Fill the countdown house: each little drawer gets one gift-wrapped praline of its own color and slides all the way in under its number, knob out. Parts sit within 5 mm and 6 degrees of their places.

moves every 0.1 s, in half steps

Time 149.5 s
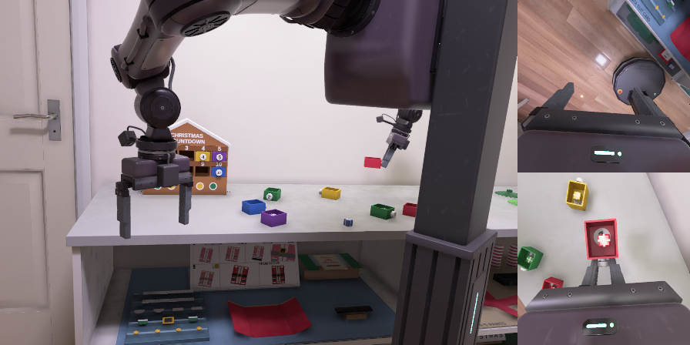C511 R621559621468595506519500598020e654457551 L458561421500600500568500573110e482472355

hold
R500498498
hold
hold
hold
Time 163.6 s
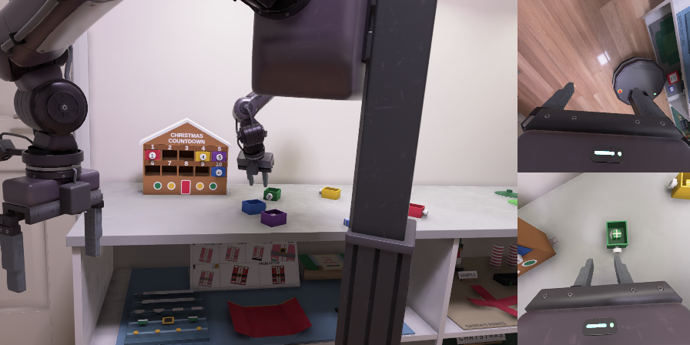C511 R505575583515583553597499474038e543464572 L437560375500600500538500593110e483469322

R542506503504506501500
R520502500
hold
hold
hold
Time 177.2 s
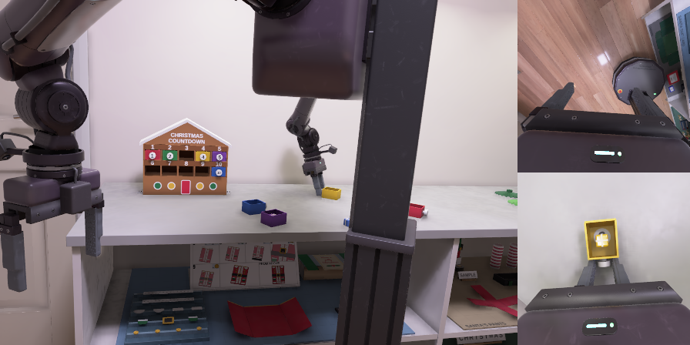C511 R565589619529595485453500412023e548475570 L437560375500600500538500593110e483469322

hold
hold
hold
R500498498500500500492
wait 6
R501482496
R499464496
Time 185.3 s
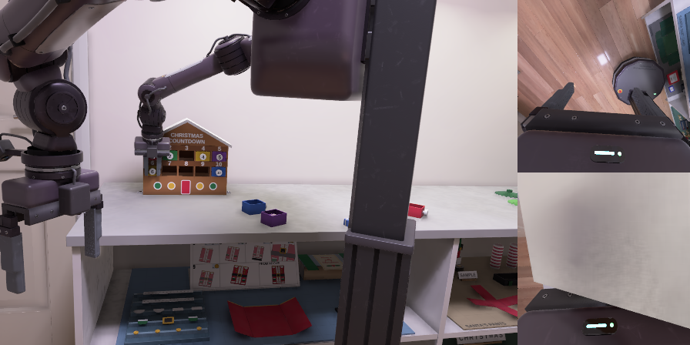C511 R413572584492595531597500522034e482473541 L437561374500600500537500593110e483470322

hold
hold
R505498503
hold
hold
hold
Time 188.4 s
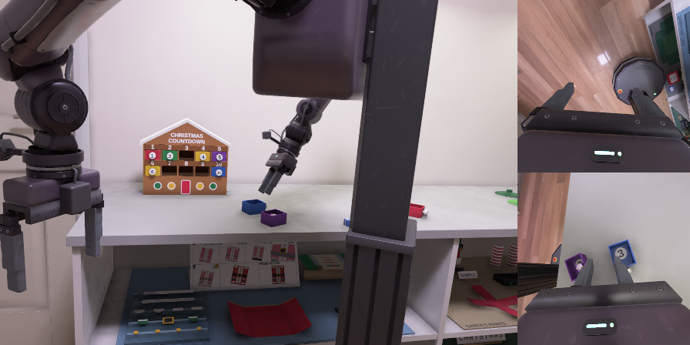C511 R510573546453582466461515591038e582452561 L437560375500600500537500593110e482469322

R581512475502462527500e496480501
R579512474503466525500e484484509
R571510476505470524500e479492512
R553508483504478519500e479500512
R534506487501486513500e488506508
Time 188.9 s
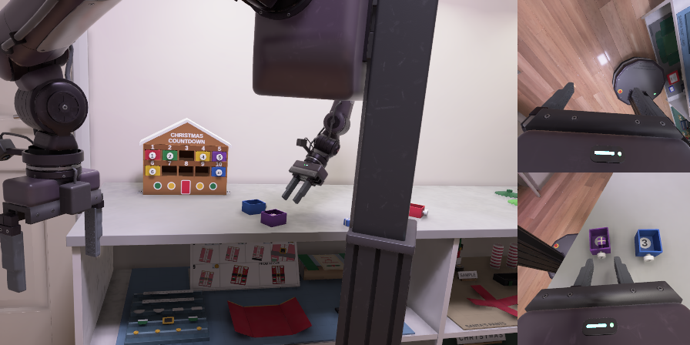C511 R529576540448573455435501576038e578448563 L437560375500600500538500593110e482469322

R516502493
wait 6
R500500498
hold
R500500498
hold
hold
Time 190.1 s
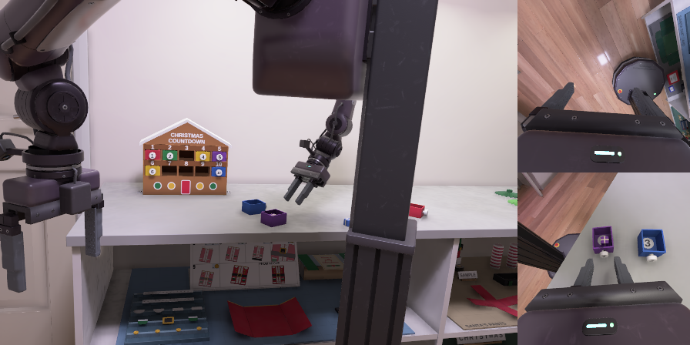C511 R529576540448572454434500576038e578449564 L437560375500600500538500593110e482469322

R492518490
R481536482
R478544481
R478544479500500500475
R485532484
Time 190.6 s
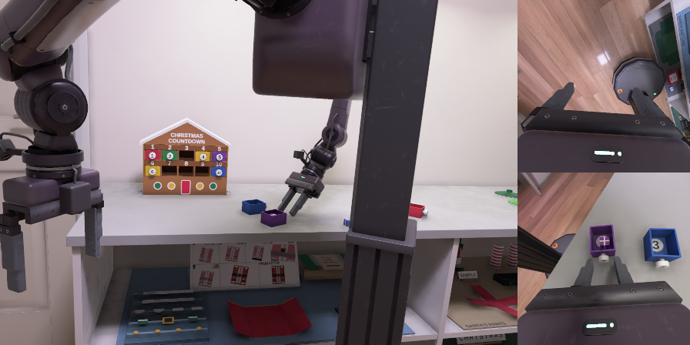C511 R524586536448572454434501575038e570458567 L437560375500600500537500593110e482469322

R494518490
R499508496
hold
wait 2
R502498498500500500492
hold
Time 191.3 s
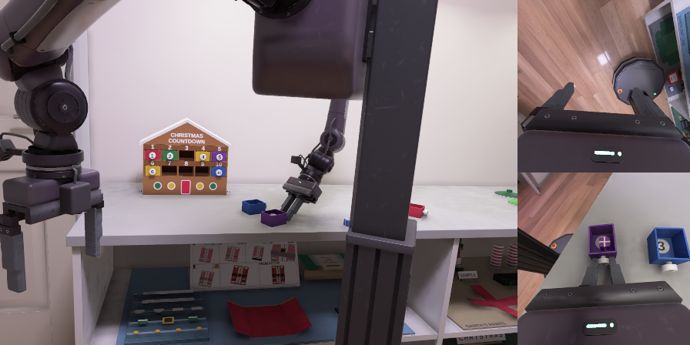C511 R523588535448572454434501576020e567461568 L437560375500600500538500593110e482469322

hold
R500482498
R498466500
R491456504500506502500
R480450508500514502500
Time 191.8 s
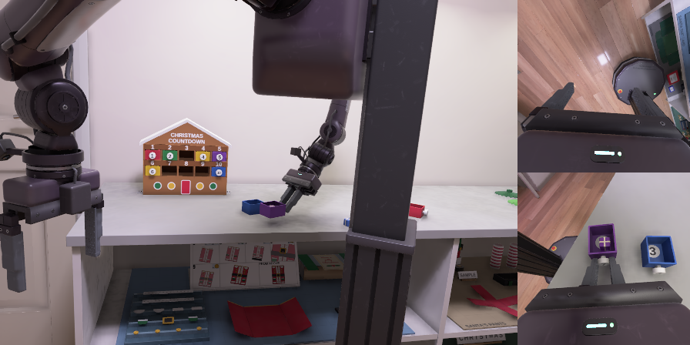C511 R522581535446572456437500578020e572455566 L437560375500600500538500593110e482469322

R463452512500526500500
R443458518500538500500
R432470522500544500500
R429482524500546500500
R430488522502548500500
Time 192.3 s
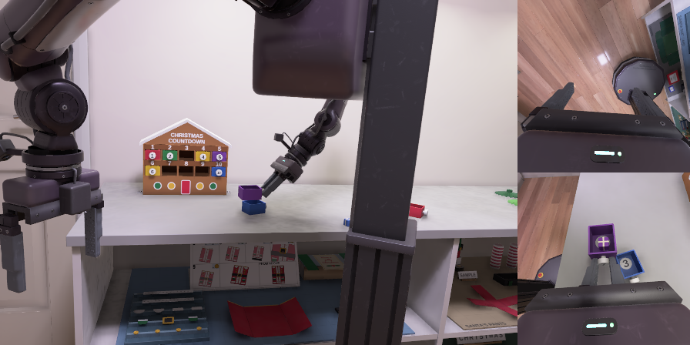C511 R507572540435572476466501594020e576451564 L437560375500600500537500593110e482469322

R430488520502548502500
R430490520500548502500
R430490520500548500500
R428492519500548500500
R428494519502548500500
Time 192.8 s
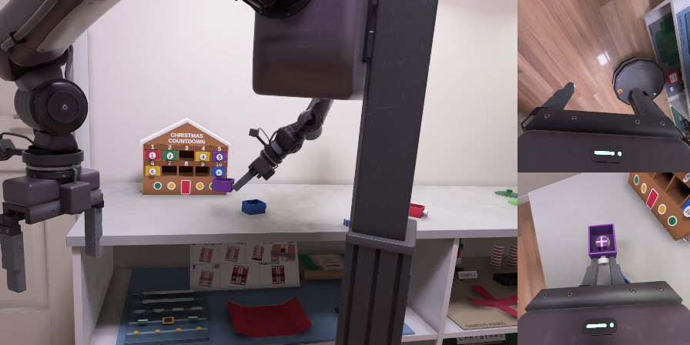C511 R484570547431572511517501599020e568458568 L437560375500600500538500593110e482469322

R430494522502548500500
R432496522500548498500
R431496524500548498500
R429496526500546500500
R431498526500546500500
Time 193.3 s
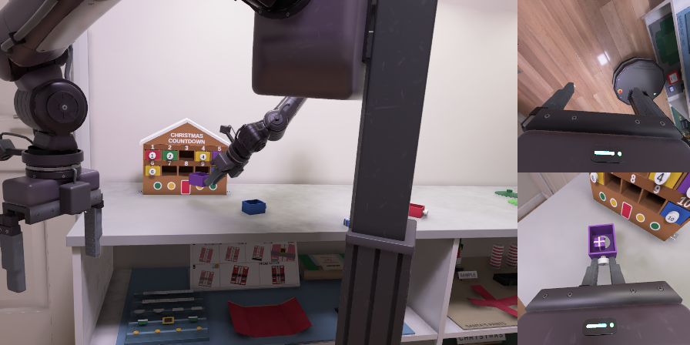C511 R464569553444572540559501581020e552470571 L437560375500600500538500593110e483469322

R431500528502548500500
R430498530502546500500
R429498534500546500500
R431500536500546500500
R432502539500546500500
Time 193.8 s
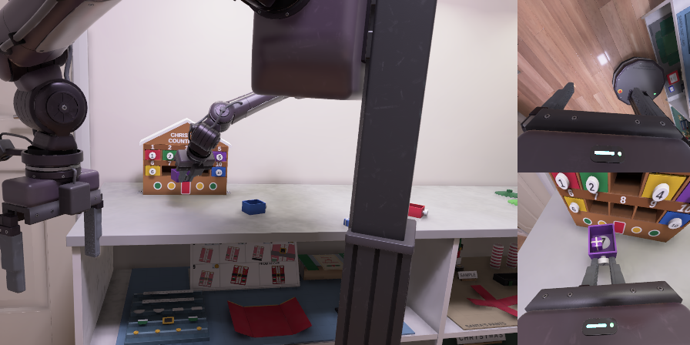C511 R443570562467572561588500548020e533487565 L437560375500600500537500593110e483469322

R436502539500544500500
R443504535500540500500
R458502526500528500500
R474498517500516500500
R488496510
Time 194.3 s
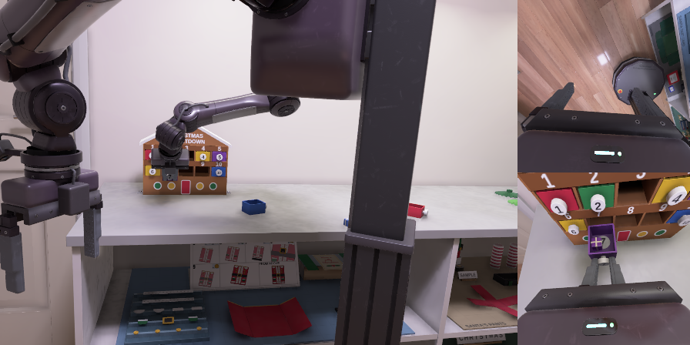C511 R431571569486572568598499521020e519501552 L437561375500600500538500593110e483469322

R497496503500502502500
hold
hold
hold
hold
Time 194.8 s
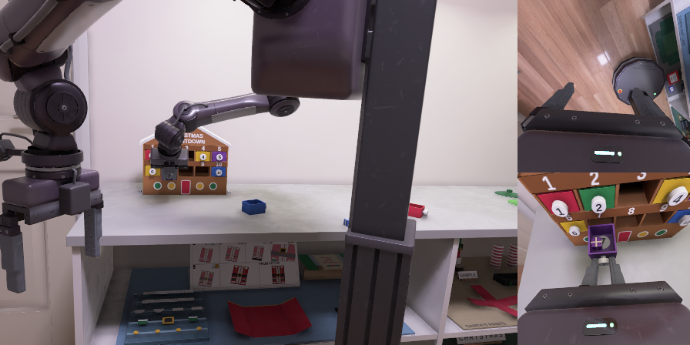C511 R431571570485572568598500521020e518501552 L437561375500600500538500593110e483469322

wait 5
R503498503
hold
hold
hold
R502498492497500512500
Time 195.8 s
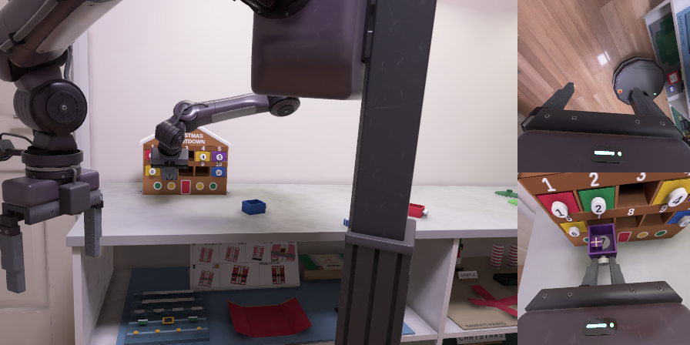C511 R431571570485572568598500521020e518501552 L437561375500600500538500593110e483469322

R503498484495500522500
R506498483493500525500
R509498488493500523500
R527498500495500513500
R539498510
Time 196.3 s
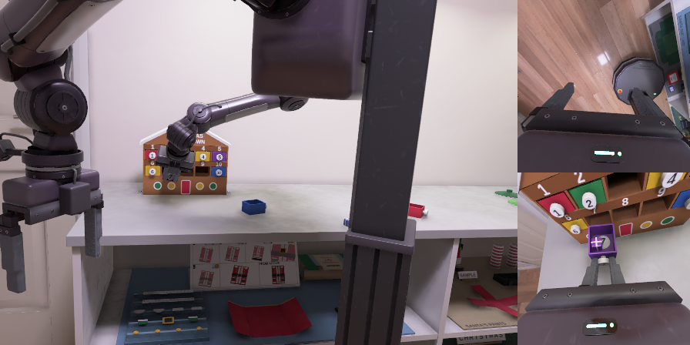C511 R432570567472572564596519520020e526496558 L437561375500600500538500593110e483469322

R508500502
R473500490
R472498490
R493498496
R525498507
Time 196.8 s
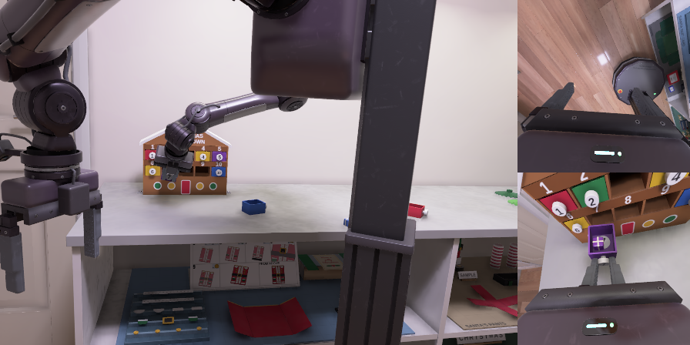C511 R431570566472572564596519520020e524497557 L437561375500600500538500593110e483469322

R542498515
R511498504
R473500490
R470500489
hold
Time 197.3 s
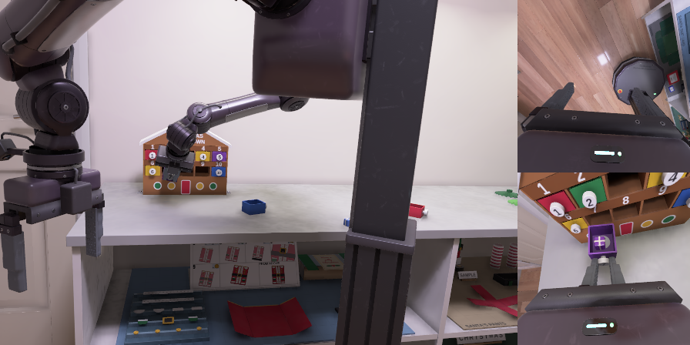C511 R432571566472572564596519520020e524497557 L437561375500600500537500593110e483469322

hold
hold
hold
hold
R499500504503500505500
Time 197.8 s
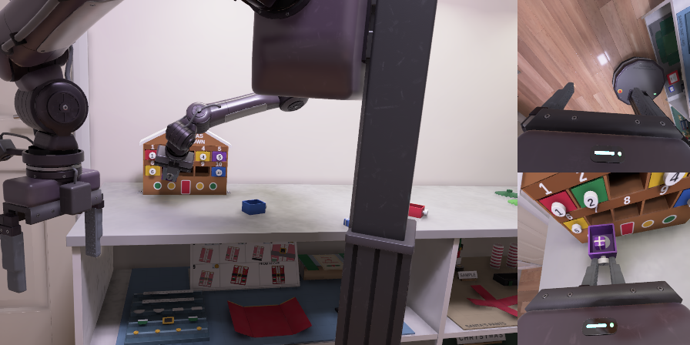C511 R432570566472572564596519520020e524497557 L437560375500600500538500593110e483469322

R503500507505500507500
R527500510503500505500
R541498509
R512498503500500502500
R470498496
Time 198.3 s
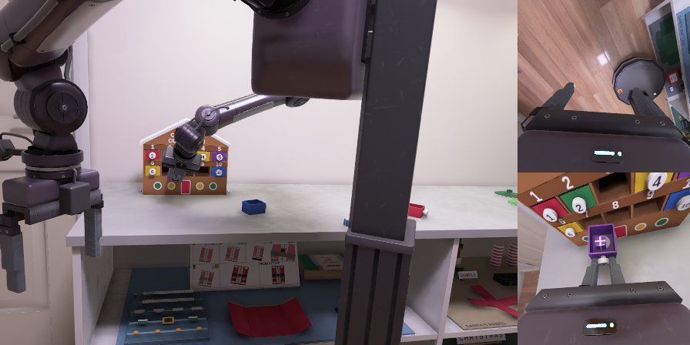C511 R435570568469569565595523521020e527494560 L437560375500600500538500593110e483469322

R469500493
hold
hold
hold
hold
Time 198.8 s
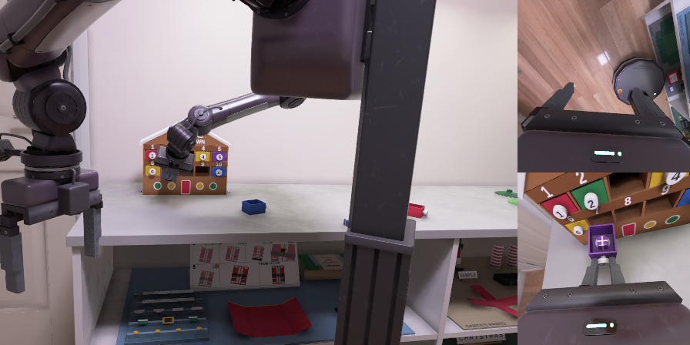C511 R431571567469569565595523521020e524495559 L437561375500600500538500593110e483469322

hold
R501500506503500488500
R499500512505500477500
R499500512506502471500
R501498513506502473500
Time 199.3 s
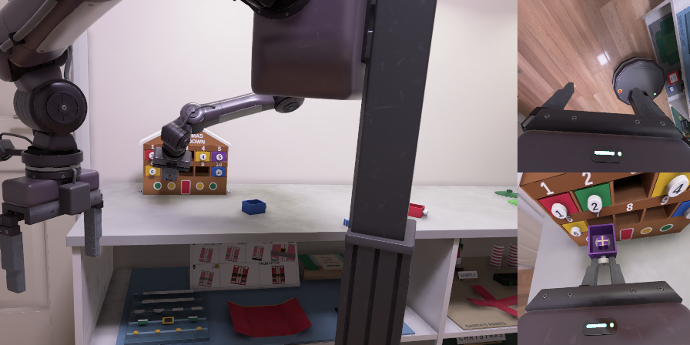C511 R431571569480571567597508521020e520499554 L437561375500600500537500593110e483469322

R503498507503500484500
R503498503
hold
hold
hold
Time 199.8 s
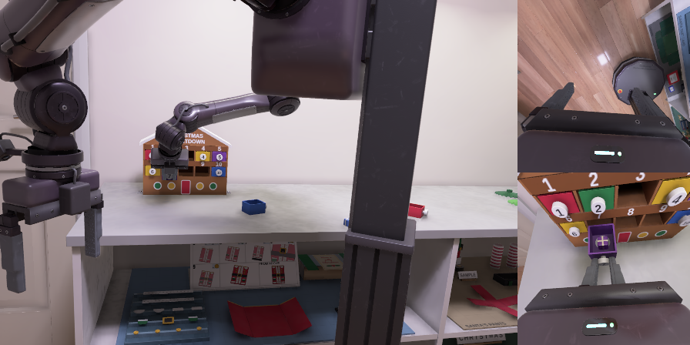C511 R431571570485571568598501521020e518500552 L437561375500600500538500593110e483469322

hold
hold
R500498508
R501498516
R500498520500498500500
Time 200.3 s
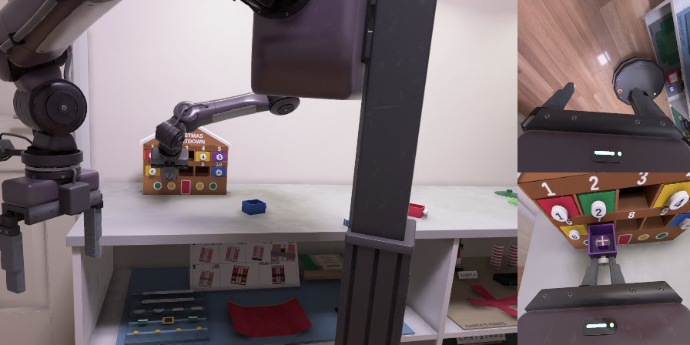C511 R431571572485571568598501521020e518500553 L437561375500600500538500593110e483469322

R498498518
R500498510
hold
hold
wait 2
R499498512
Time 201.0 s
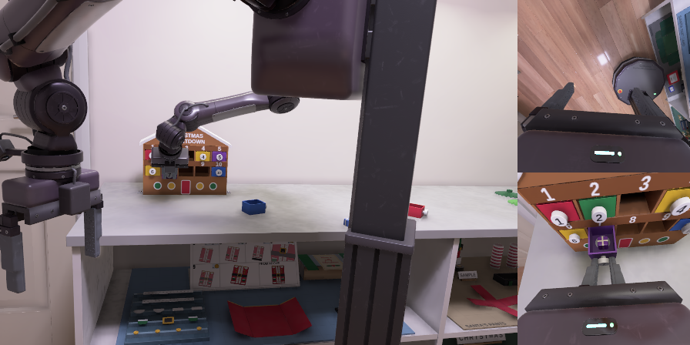C511 R430571574484571568598501522020e518499554 L437561375500600500538500593110e483469322

R496498526
R494498538
R493500543
R493500541
R496500536
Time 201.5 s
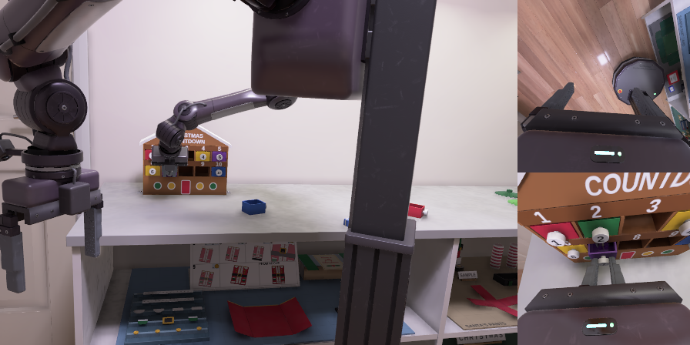C511 R428571584484571568598500522020e516496555 L437561375500600500538500593110e483469322

R498498526
R501498516500500500515
R501498506
hold
hold
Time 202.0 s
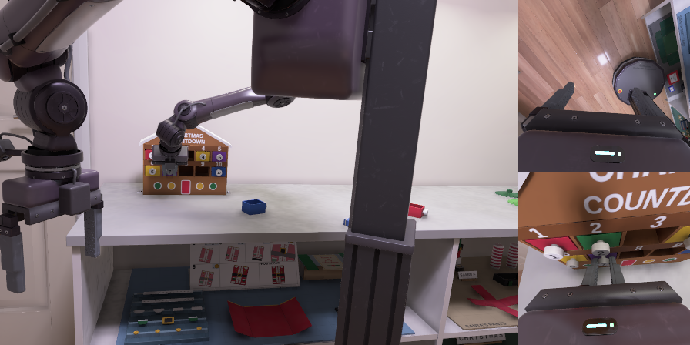C511 R427571587484571568598500522020e515495556 L437561375500600500537500593110e483469322

hold
hold
hold
hold
R504496491
R507494477
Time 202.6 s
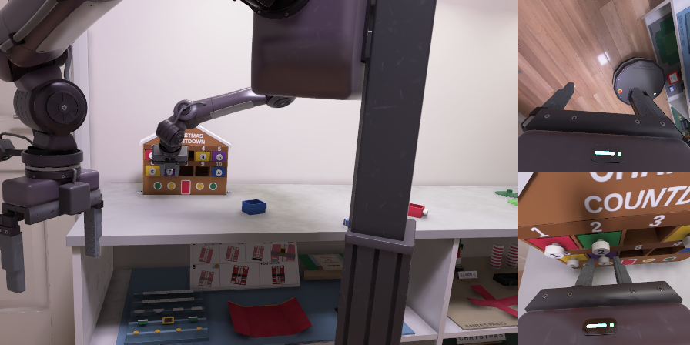C511 R428570586484571568598501522035e516495556 L437561375500600500538500593110e483469322

R511492459
R514490444
R518492426
R520494418
R516498436
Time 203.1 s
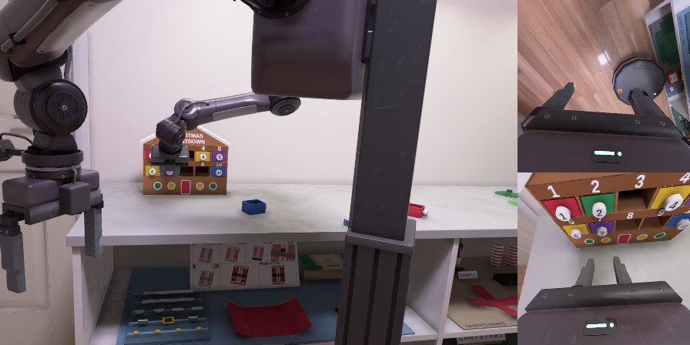C511 R431569570484571568598501522035e519500553 L437561375500600500537500593110e483469322

R510504461
R505504485
hold
hold
hold
hold
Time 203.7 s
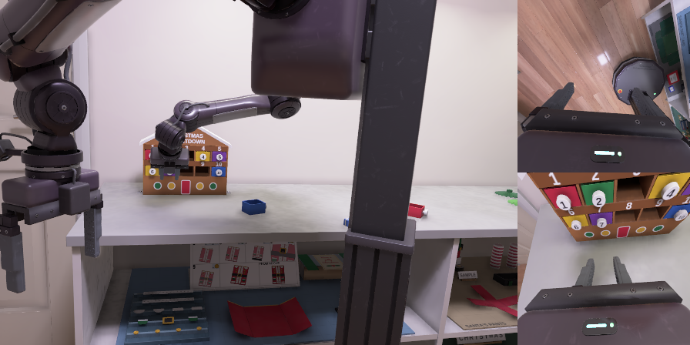C511 R432569565485571568598500522035e519502551 L437561375500600500537500593110e483469322

B500501494
B501502484
B502502473
B503503463
B504504453
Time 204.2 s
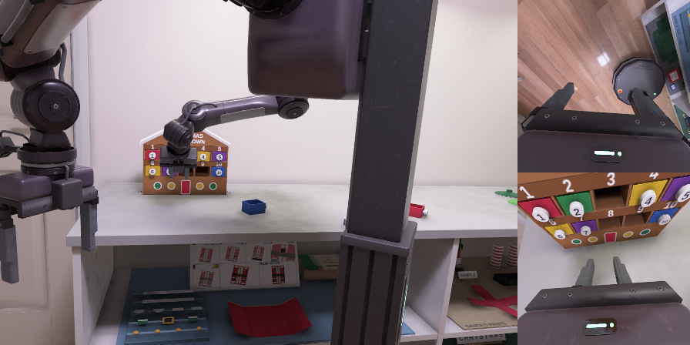C511 R441569572490571569599500514035e526502551 L431561382500600500545500590110e473469326

B504506445
B504506438
B505506432
R504498499 B506507428
B506507425
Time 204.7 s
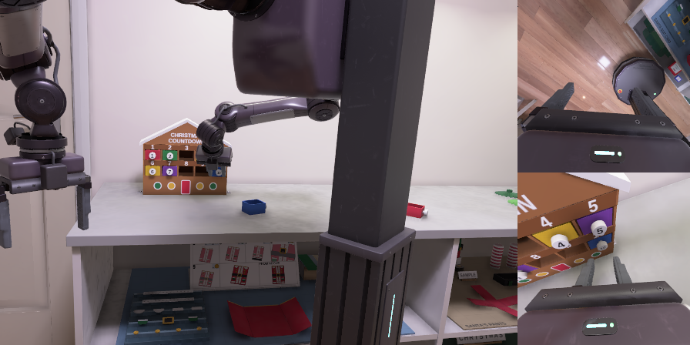C511 R469569587505571570600500492035e550502548 L418561404500600500563500578110e443469343

B506507423
B505507424
B505507427
B505506430
B505506435
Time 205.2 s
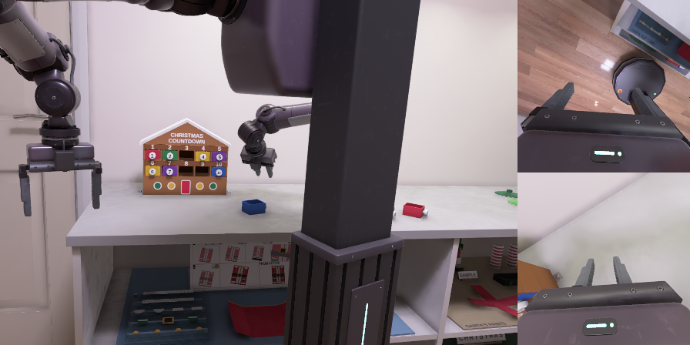C511 R514569599527571565592500461035e577502538 L408561441500600500584500554110e415469371

B504505442
B504505450
B503504459
B502503468
B501502479
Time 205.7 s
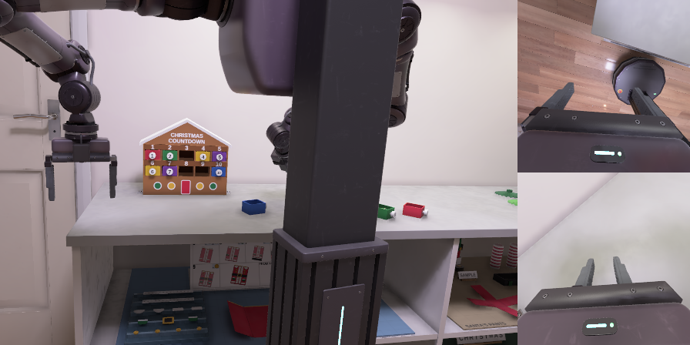C511 R540569599538571559584500445035e591502527 L407561463500600500593500538110e402469393

B501501490
hold
hold
R512498492498496502503
R524496485496490501500
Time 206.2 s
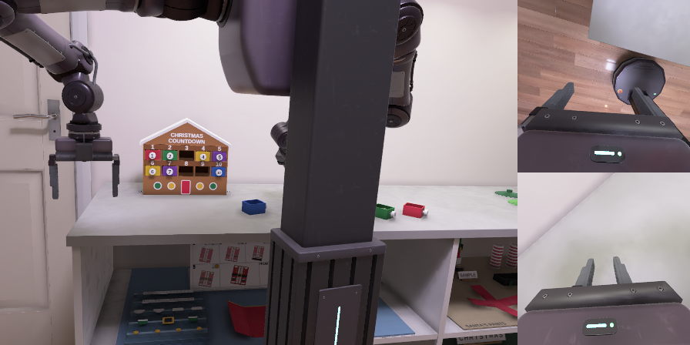C511 R543569599539571558583501444035e594502526 L408561465500600500593500536110e401469395

R545496473491480502500
R561496462487472503500
R573496456487466503500
R574498452487464503500
R574498450489462504500
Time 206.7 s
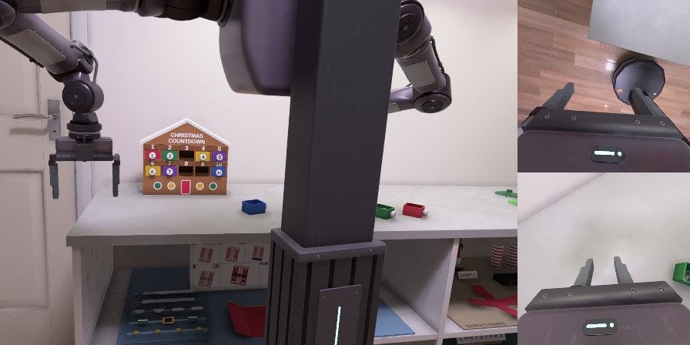C511 R560568588520579558595498469038e618488520 L408560465500600500593500536110e401469395

R572500450491462502500
R572502450493462503500
R574504450493462505500
R574504452497462505500
R572506452499460504500
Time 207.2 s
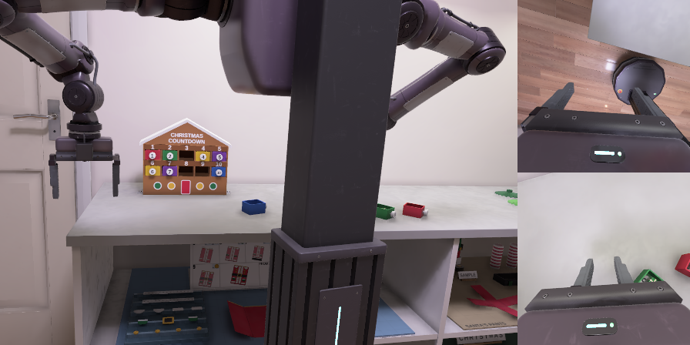C511 R580569575497583556600500506038e636463506 L408560465500600500593500536110e401469396

R572508452501460504500
R572508452503462505500
R572508452507462506500
R572510452507462506500
R572514452509462506500
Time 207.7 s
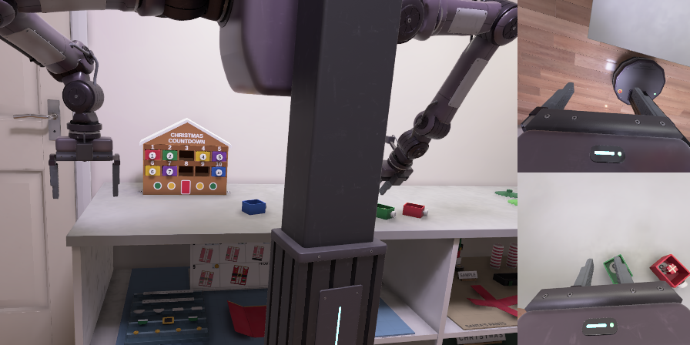C511 R600572561473580553591503542038e639447500 L408560465500600500593500536110e401469396

R571516454511464506500
R567516455513466507500
R560514458513468505500
R544510468509476504500
R525508479505486503500
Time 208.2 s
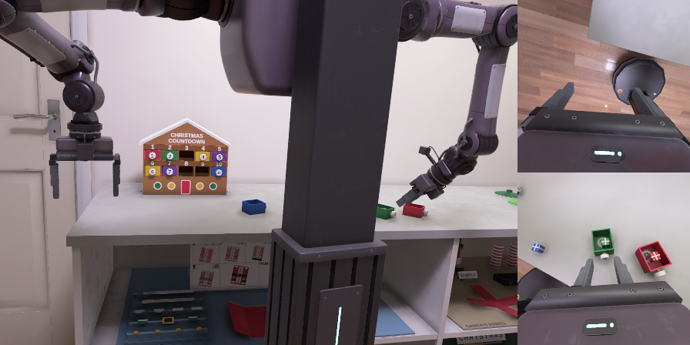C511 R617576550453573550573501568038e639451500 L408560465500600500593500536110e401469396

R510504490
hold
R500498498
R500498498
hold
hold
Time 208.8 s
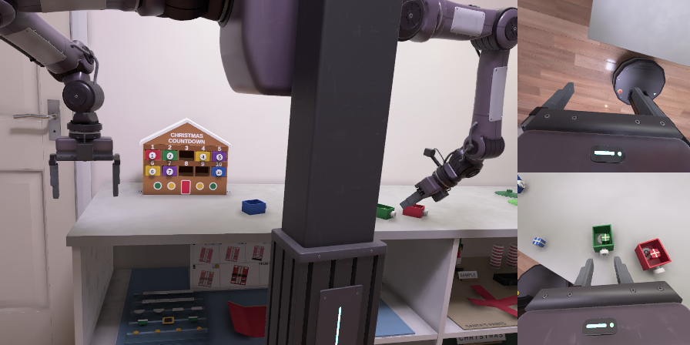C511 R619576549451572549572501570038e639453500 L408560465500600500593500536110e401469396

R489518512502498500500
R478536526502496500500
R474544527
R479542522500500498475
R485532513
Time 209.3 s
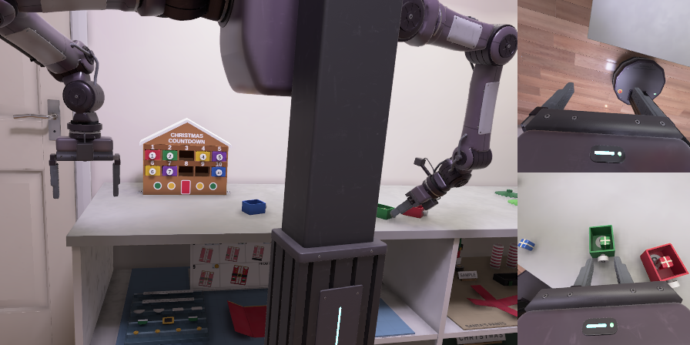C511 R614586555450572549570500571038e638462502 L408560465500600500593500536110e401469396

R490518506500500500500
R496506501
hold
hold
hold
hold
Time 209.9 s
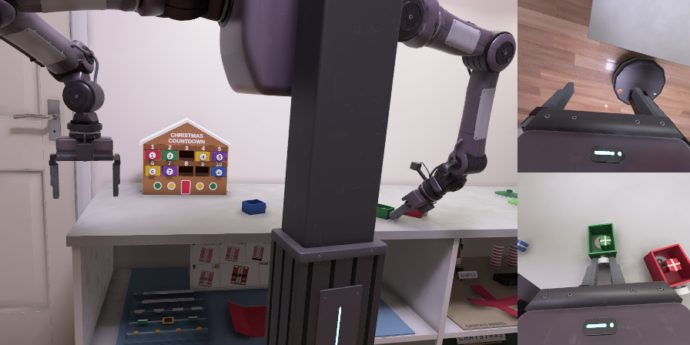C511 R613588556451572549570500571020e638465502 L408560465500600500593500536110e401469396

R500498498500500500492
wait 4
R498498498
hold
hold
hold
R500482498
R498464498
